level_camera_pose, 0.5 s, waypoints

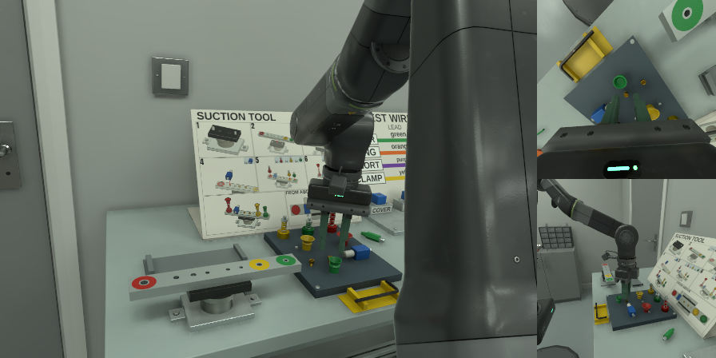R 144 309 618, 0 100 0, -98 0 18, 25. Base. Camera 364, 2 29 96, 100 -7 0
R536577404500600500402500518025 B500500500

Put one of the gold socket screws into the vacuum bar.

R536582404500600500411500545025 B500500501
